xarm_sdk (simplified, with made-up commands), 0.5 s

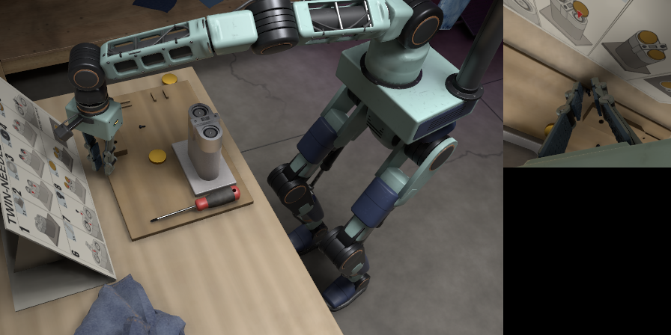R 703 -164 833, 0 1 -100, 59 -81 0, 19. Camera 959 657 1851, -41 -49 -77, -83 55 9
arm.set_servo_cartesian([703.3, -164.3, 832.8, -179.8, -0.3, 35.9])
arm.set_gripper_position(115)

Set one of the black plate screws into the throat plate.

arm.set_servo_cartesian([702.8, -164.6, 831.7, -179.8, -0.3, 35.9])
arm.set_gripper_position(0)
